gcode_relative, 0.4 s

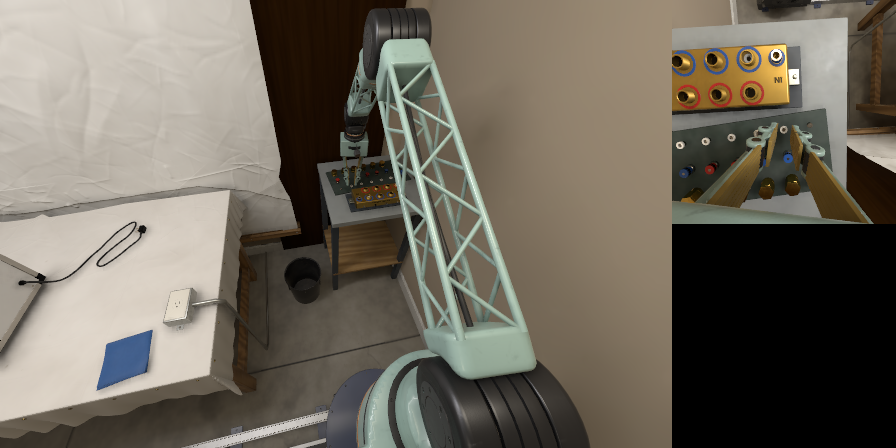R 980 -81 57, -1 0 -100, 20 98 0, 27. Camera 55 194 859, 63 -13 -77, -20 -98 0

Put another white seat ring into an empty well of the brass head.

G91 G1 X0.2 Y0.0 Z-3.6
